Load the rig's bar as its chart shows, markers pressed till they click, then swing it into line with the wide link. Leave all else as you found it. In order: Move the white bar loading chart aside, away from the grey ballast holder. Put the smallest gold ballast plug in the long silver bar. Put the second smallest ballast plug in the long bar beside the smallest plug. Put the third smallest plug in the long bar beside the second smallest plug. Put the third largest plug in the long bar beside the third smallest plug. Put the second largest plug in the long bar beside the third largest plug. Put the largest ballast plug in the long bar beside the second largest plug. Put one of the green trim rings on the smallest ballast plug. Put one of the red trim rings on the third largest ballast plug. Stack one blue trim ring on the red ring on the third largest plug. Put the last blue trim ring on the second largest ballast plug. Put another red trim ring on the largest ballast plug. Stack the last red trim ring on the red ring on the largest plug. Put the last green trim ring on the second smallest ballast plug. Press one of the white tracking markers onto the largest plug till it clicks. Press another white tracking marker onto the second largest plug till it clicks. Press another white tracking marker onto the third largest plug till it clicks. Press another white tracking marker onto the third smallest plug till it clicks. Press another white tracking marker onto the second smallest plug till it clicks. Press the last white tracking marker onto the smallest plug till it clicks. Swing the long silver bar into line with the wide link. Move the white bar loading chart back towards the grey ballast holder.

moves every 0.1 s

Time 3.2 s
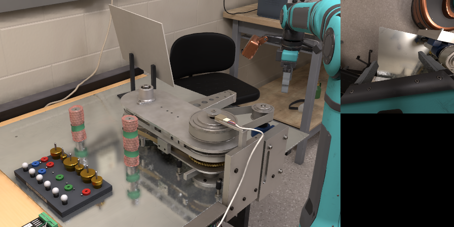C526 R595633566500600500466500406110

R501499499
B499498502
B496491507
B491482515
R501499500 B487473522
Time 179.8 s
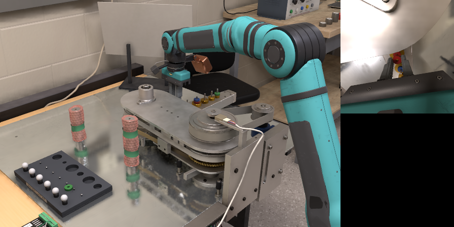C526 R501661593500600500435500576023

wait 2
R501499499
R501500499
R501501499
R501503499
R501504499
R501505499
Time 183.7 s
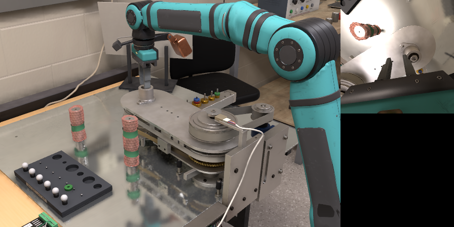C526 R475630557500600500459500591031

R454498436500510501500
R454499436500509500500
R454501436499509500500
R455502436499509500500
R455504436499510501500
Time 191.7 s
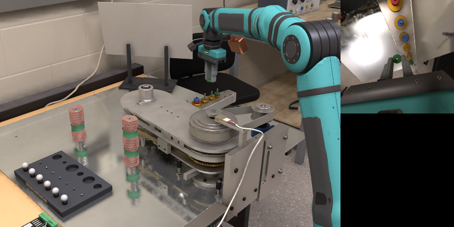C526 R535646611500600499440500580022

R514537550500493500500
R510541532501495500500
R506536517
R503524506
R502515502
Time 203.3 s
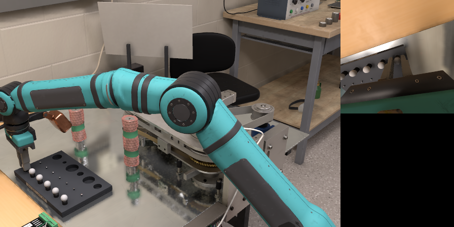C526 R384678507500600500435501576018

hold
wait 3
R501496499
R501491499
R501476500
R502460500
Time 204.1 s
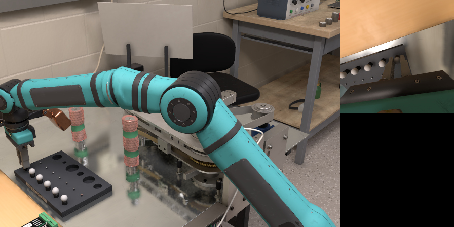C526 R384675507500600499435501576017

R503443501
R504432503
R507425506
R510423510
R516425515
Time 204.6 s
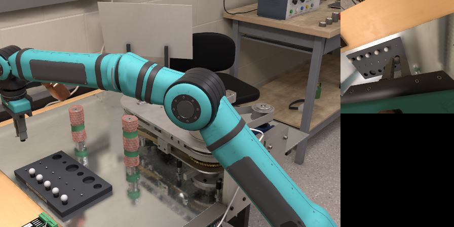C526 R385649510500600500435500576017

R522430522
R531442531
R539456541
R547473549
R550485553
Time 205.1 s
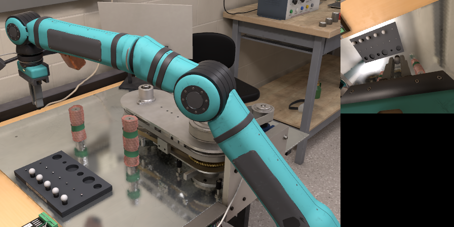C526 R396632522500600499435501576017

R553493555
R553497556501500500500
R554498557
R554498556
R555498555
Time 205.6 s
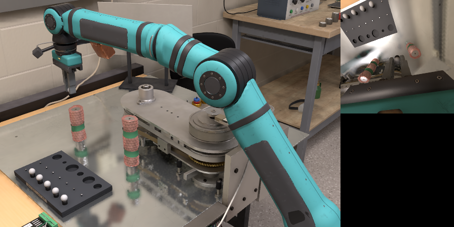C526 R418630546500600499435500576017

R557498553
R560497550
R562498547
R565498544
R567498541
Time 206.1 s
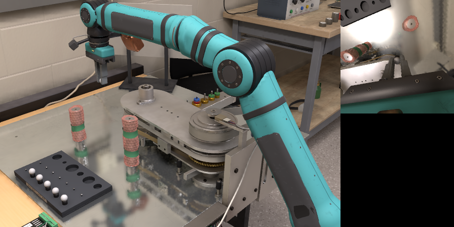C526 R438630564500600499435500576017

R569498537
R571498533
R572498530
R573498528
R573498528
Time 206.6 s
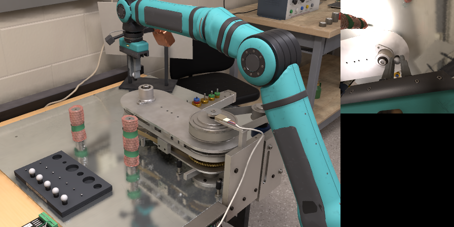C526 R467630579500600500435500576017

R573499527
R573503527
R570510526
R561526522
R549543518
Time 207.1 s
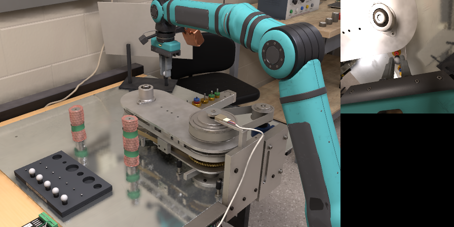C526 R493635590500600500435500576017

R534558512
R522563507
R513555503
R507542501
R504526500
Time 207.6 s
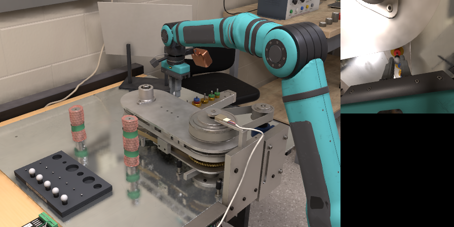C526 R500655592500600500435500576017

R502515499
hold
R501502499
hold
hold
hold
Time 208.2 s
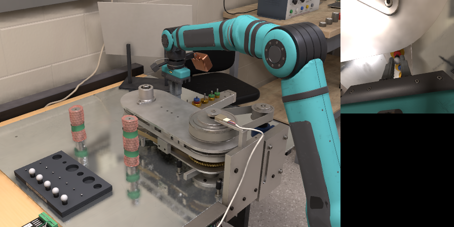C526 R501659592500600500435500576017

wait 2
R501499500
R501501500
R501503500
R501504499
R501505499
R501506499
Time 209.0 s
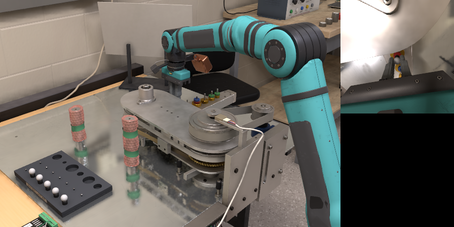C526 R501661592500600500435500576017

R501506499
R501506500
R501506500
R501505500
R501504500
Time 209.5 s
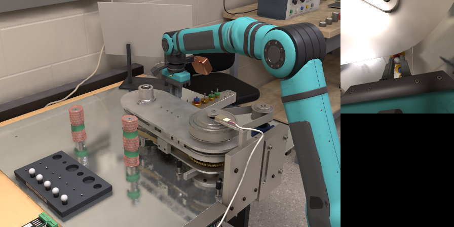C526 R501662593500600500435500576017

R500501499
R500499499
hold
hold
R501498499
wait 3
R501498499500500500512
hold
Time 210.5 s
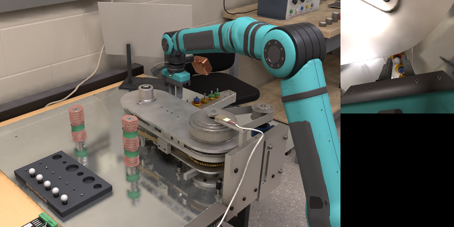C526 R501662592500600500435500576027

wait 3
R501497500
R500494500
R500483499
R500467499
R498450496
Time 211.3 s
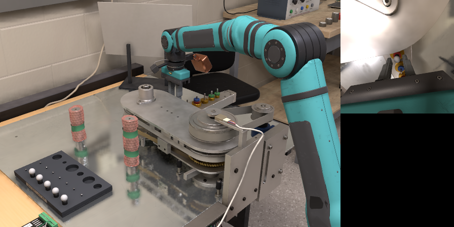C526 R500659592500600500435500576029

R495438494
R486434487
R478435480
R467447470
R458461463
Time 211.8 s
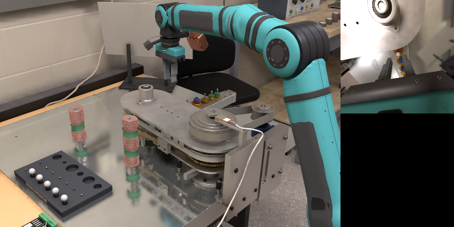C526 R496637588500600500435500576029

R450476456
R446487454
R444494452
R443497451
R443498451
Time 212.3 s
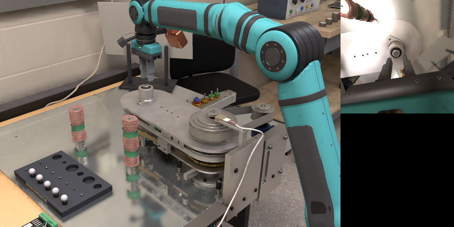C526 R474630570501600500435500576029

R443498450
R443499451
R443499451
R443499451
R443499451
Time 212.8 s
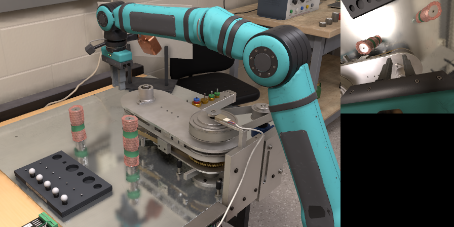C526 R454630553501600500435500576029

R443500450
R444501450
R444503451
R444506451
R444510452
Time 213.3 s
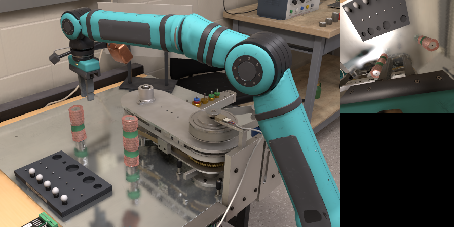C526 R432631534501600500435500576029

R444512452
R445518453
R446522453
R449529455
R451535458
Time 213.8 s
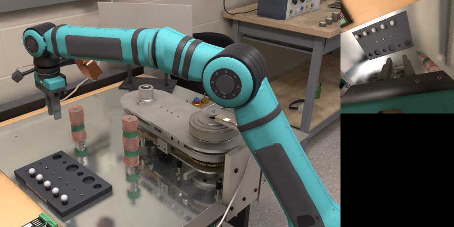C526 R408639514501600500435500576029

R456543462
R462551467
R470558473
R478561480
R487555487
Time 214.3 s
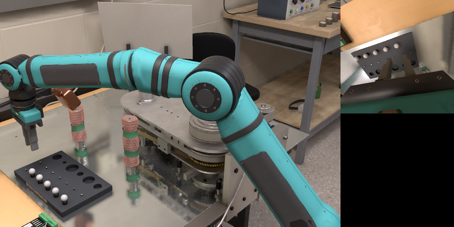C526 R393659501501600500435500576029

R494545492
R498529496
R500517498
R500508499
hold
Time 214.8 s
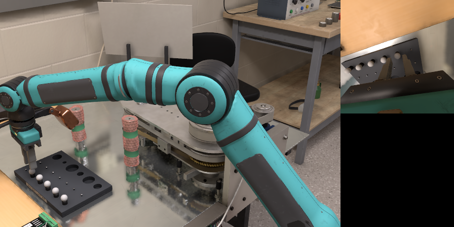C526 R392672499500600500435500576029

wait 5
R501498500
hold
hold
R502501500
R502504500
